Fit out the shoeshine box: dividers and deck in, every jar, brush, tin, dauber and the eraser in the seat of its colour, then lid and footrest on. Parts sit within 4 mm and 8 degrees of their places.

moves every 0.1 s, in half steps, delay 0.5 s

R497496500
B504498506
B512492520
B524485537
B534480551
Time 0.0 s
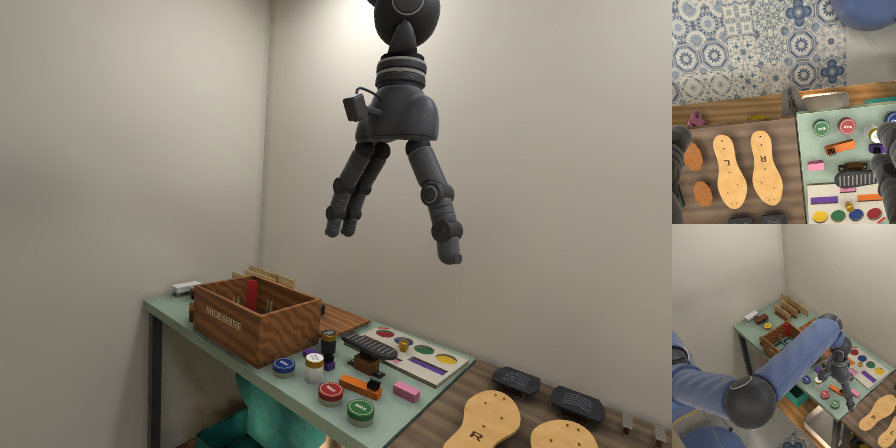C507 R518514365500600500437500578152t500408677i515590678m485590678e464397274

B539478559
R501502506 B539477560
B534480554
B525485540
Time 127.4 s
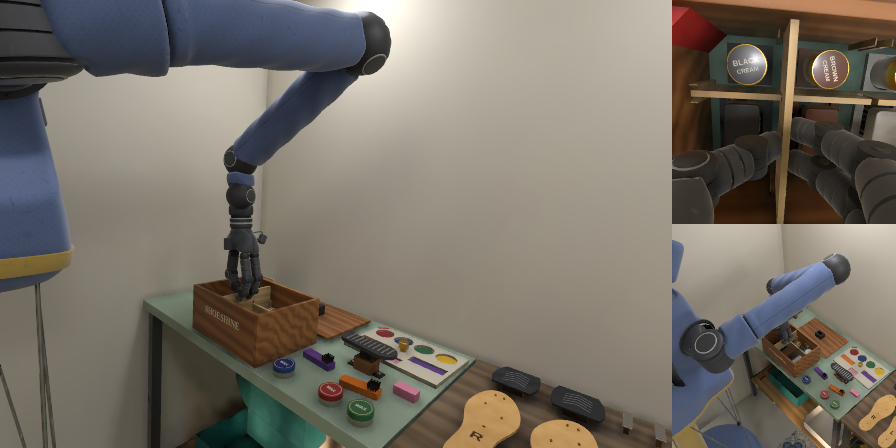C507 R444578489506600495574492434000t500489676i515511677m485511678e510428445

R498510501
R498510501
R498510501
R497508499
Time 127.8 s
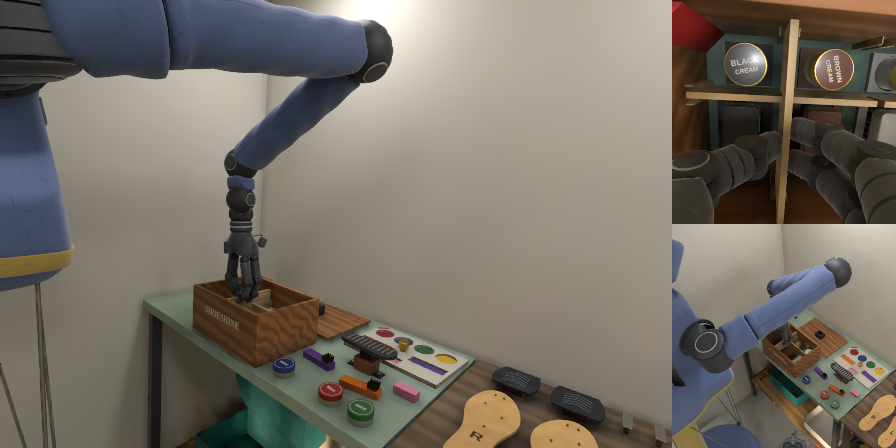C507 R443580489506600495574492434000t500489676i515511677m485511678e510429446

R496508500
R496508500
R497510499
R497510499
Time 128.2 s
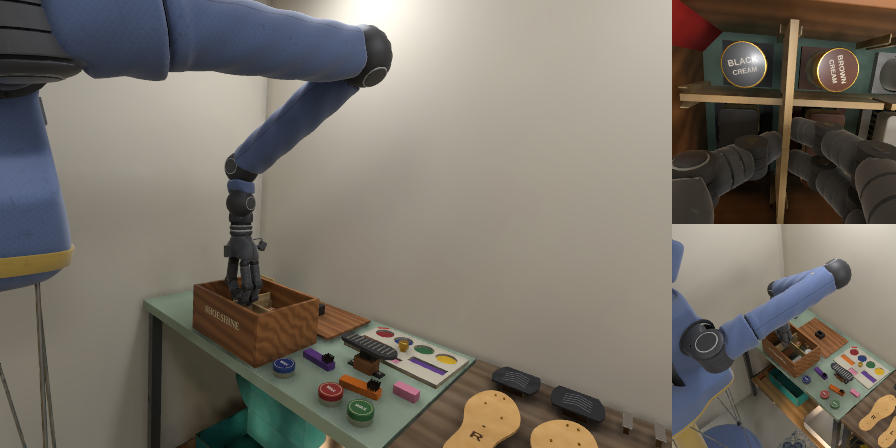C507 R444582489506600495574492434000t500489676i515511677m485511678e510431446

R497506499
R497502499
hold
R497498499
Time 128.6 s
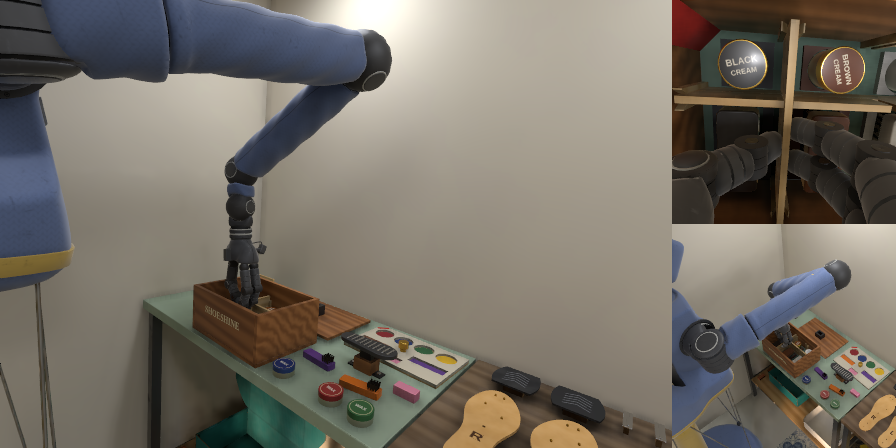C507 R443585489506600495574492434000t500489676i515511677m485511678e510434447

hold
Ri500483492
hold
hold
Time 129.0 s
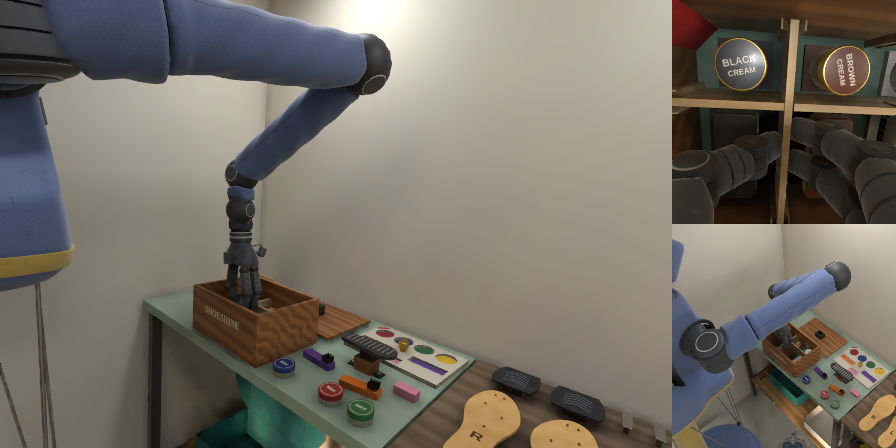C507 R444587489506600495574492434001t500488676i515512677m485512678e510435447

hold
Rt500519490i500485493m500484493
Rt500509496i500493497m500493497
Rt500499500i500501500m500501500
Rt500498500i500502500m500502500
Rt500498500i500502500m500502500
hold
Rt500499500i500501500m500501500
R496490500t500495500i500505500m500505500
R496478502t500494500i500504500
R497458503500504500500
R499438507500508500500i500502500
R500424526502518499500
R499422550502530499500
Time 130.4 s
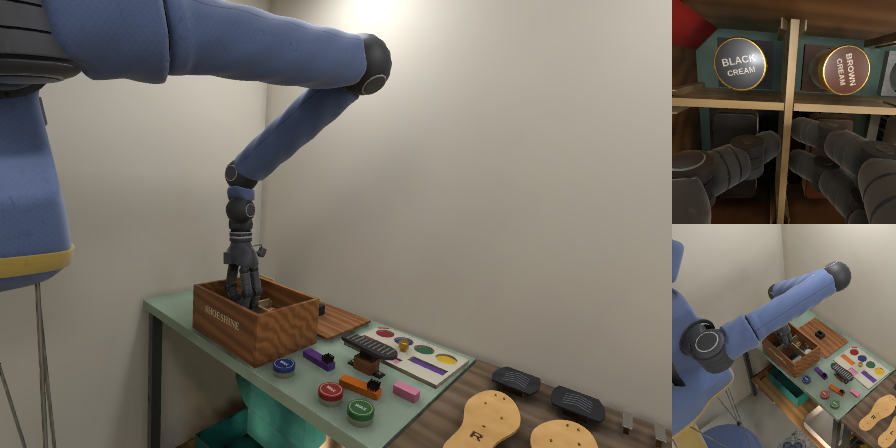C507 R444587489506600495574492434006t500485676i515514677m485514678e510435447

R499434576501542502500e485470506
R498452594501550502500
R499470602502554499500
R499484602502558499500
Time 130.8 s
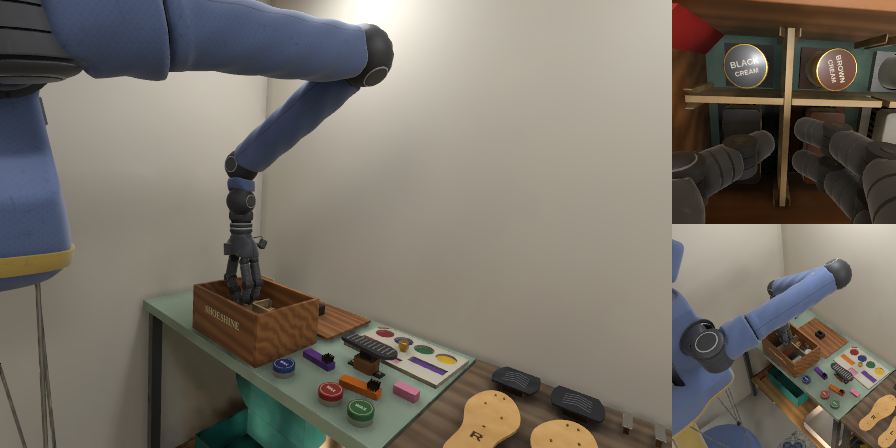C507 R444577490506600495571493430016t500480676i515518677m485519678e511427444

R497496598503560501500
R497502598504560500500
R499508598504560498500e467538546
R497512598502560499500e463540548
